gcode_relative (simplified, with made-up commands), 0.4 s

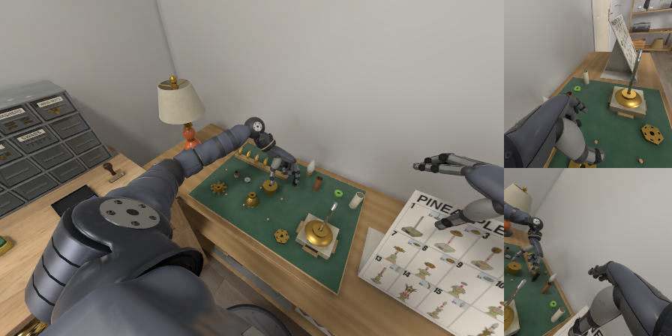R 503 -93 326, 36 35 -87, 61 61 50, 96, tips 15 -12 123, 21 106 124, 4 106 125, -13 107 122, -28 104 102. L 521 225 116, -35 -34 -88, -70 72 0, 52, tips 15 -1 124, 15 -92 126, 6 -44 74, -10 -41 66, -22 -39 60. Base. Camera 113 51 613, 55 44 -71, 63 -78 0

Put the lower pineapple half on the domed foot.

T2 G91 G1 X14.4 Y60.1 Z-19.9 A0.2 B-0.4 C-9.2 S52.3
